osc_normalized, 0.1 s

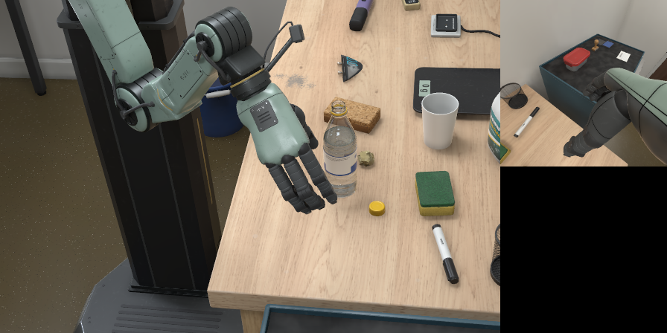R 376 486 262, -22 39 -89, 95 30 -11, 105, tips 19 -6 149, 27 118 150, 5 118 150, -16 119 145. Camera 1369 639 1153, -73 -19 -66, -17 98 -10

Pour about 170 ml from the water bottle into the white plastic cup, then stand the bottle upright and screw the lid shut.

[-0.098, -0.028, -0.091, 0.089, 0.037, 0.056, -0.82, 0.000, 0.000, 0.000, 0.000, 0.000, 0.000, 0.000, 0.000, 0.000, 0.000, 0.000, 0.000]
